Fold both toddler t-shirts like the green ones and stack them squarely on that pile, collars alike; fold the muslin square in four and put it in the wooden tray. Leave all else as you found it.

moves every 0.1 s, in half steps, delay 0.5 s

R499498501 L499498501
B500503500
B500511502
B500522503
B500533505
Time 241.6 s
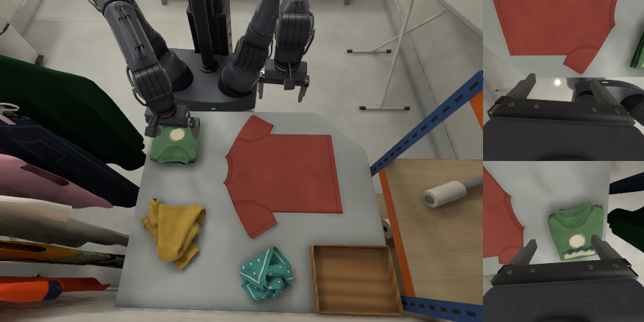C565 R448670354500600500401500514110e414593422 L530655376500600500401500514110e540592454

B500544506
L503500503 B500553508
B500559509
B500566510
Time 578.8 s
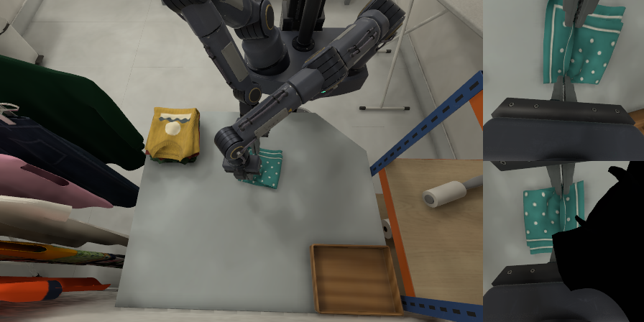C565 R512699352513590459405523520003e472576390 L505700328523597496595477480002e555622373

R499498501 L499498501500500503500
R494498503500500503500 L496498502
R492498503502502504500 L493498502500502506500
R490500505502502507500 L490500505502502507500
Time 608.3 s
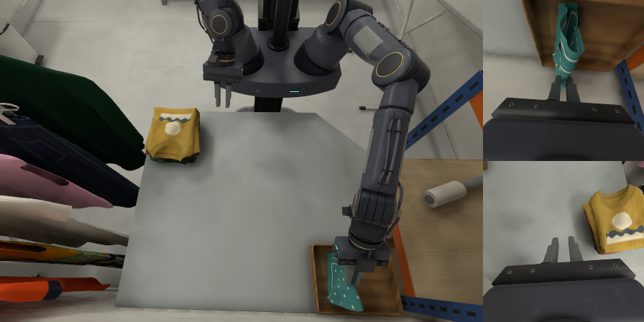C565 R485660374493587451401501517019e455554447 L567675246498579439600500496010e591609355

L533524500500500506500
L534526502500500506500
L534526502
L531526502499500504500
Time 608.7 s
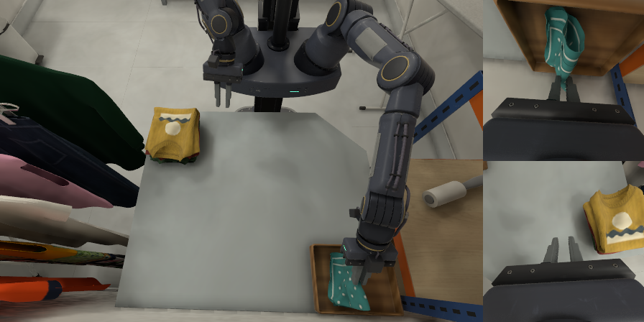C565 R485660374493587451401501517019e455554447 L573680246497579439600500496010e595611354

L527524500
L527526500500500503500
L524524501
L523522502
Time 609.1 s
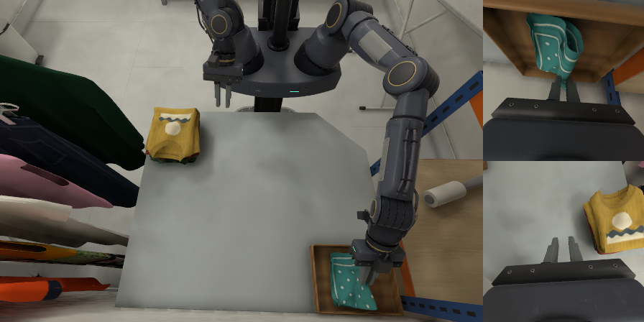C565 R485660374493587451401501517019e455554447 L581686246495579439600503496010e601615354

L517520502
L513514501
L510512501
L507510501
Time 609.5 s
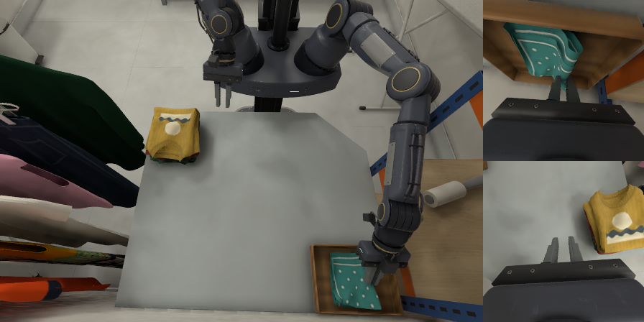C565 R485660374493587451401501517019e455554447 L586691245493579439600505496010e605619354

L506508503
hold
hold
hold
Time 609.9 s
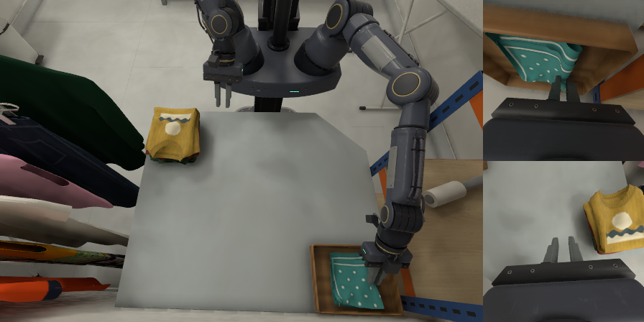C565 R485660374493587451401501517019e455554447 L590695245493579439600506496010e606623354

hold
hold
L497498503
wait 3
L500500503
L502502504
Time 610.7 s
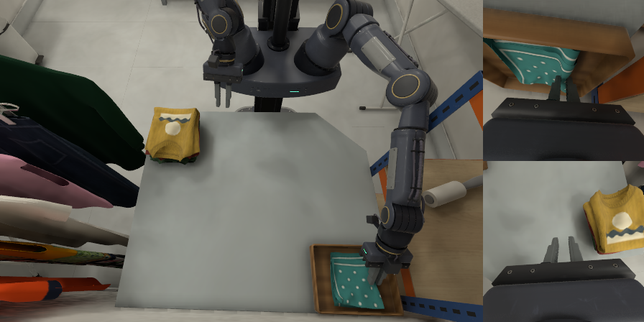C565 R485660374493587451401501517019e455554447 L591697245493579439600505496010e607624354

L502504504
L502504504
L502506504
L503506506
L502506504
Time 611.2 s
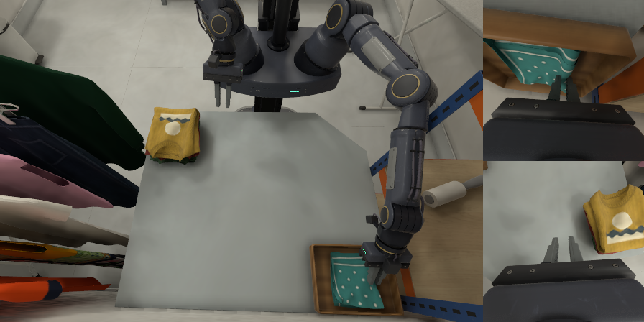C565 R485660374493587451401501517019e455554447 L590697245493579439600505496010e607624354

L502502504
hold
hold
hold
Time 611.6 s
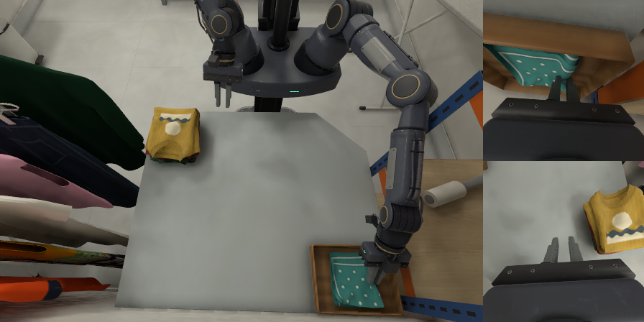C565 R485660374493587451401501517019e455554447 L591699246493579439600505496010e607624354

L501498501500500500507
L504498501500500500510
L504498501500500500505
L504496501500500500512
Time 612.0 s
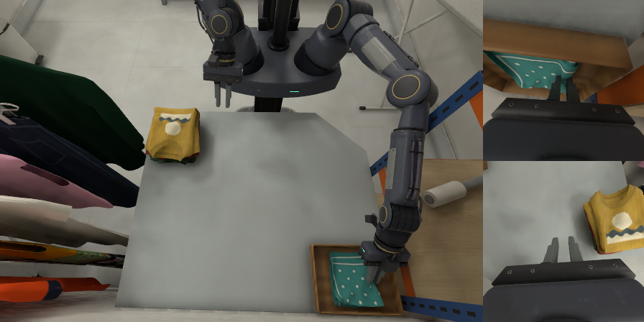C565 R485660374493587451401501517019e455554447 L591699246493579439600505496010e607624354

L503496503
L503496503500500500510
L504496501
hold
L504498501
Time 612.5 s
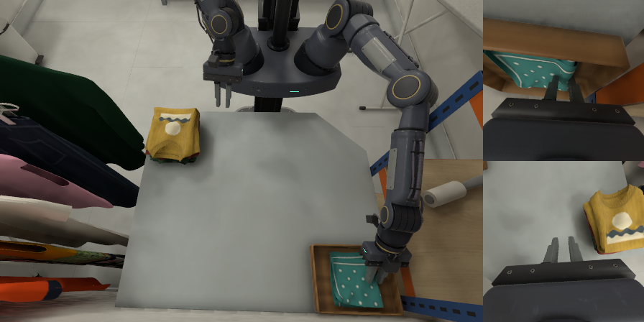C565 R485660374493587451401501517019e455554447 L592699246493579439600505496020e608625354

hold
L503494503
L502488504
L503478503
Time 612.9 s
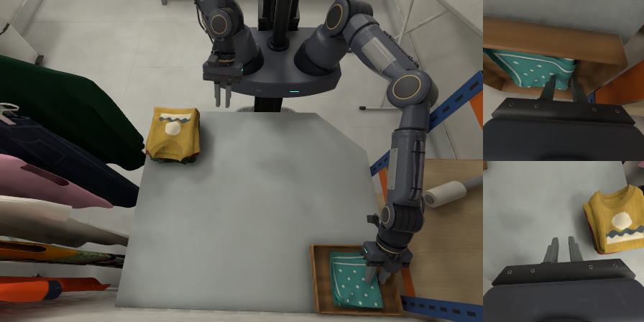C565 R485660374493587451401501517019e455554447 L592699246493579439600505496030e608625354

L504470504
L506464505
L509458508
L503502503500500500500
hold
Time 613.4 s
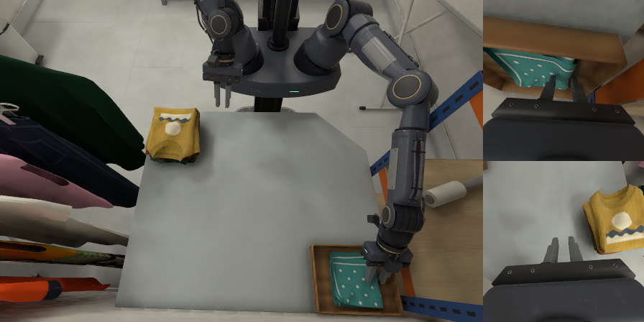C565 R484660374493587451401501517019e455554447 L592698246493579439600505496030e608624354

hold
hold
hold
L503500503
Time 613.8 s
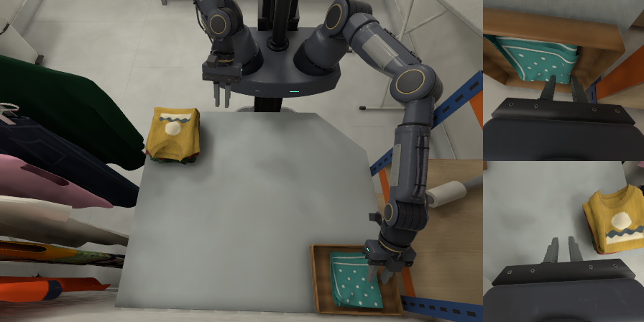C565 R484660374493587451401502517019e455554447 L591694246493579439600505495030e609621355

L501500501501500499500
L499498501500500497500
L493496502500500494500
L489490503500500494500
L485488502500500492500
L485486502500500492500
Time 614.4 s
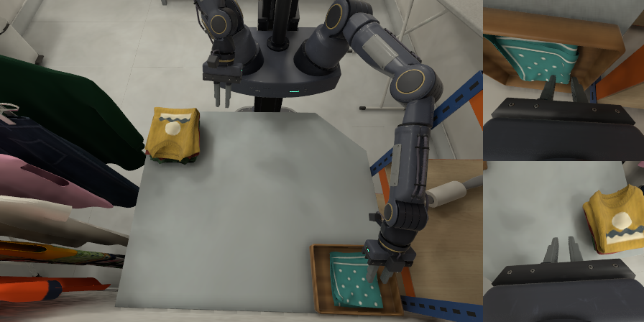C565 R484660374493587451401501517019e455554447 L591694246493579439600505495030e609621355

L479484502500500492500
L477480504498498490500
L476480505500498489500
L475478507501500490500
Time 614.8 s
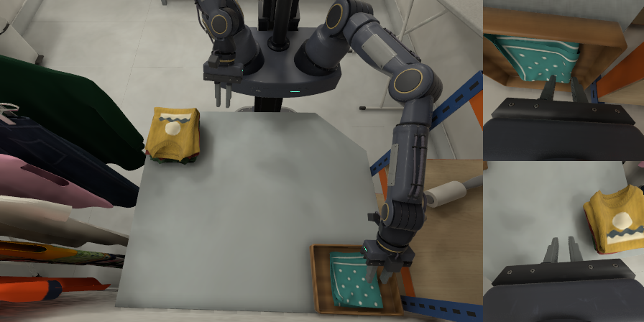C565 R485660374493587451401501517019e455554447 L590693246497579439600501495030e606619354

L473478505500500492500
L472476507
L465474508
L462470511
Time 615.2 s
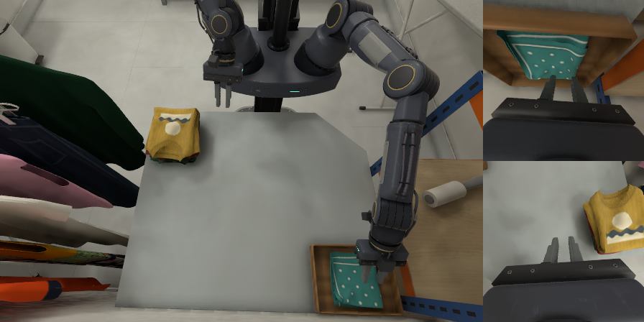C565 R485660374493587451401501517019e455554447 L585690246503579438600494496030e600615354

L461470513
L457468514
L458468516
L457466517
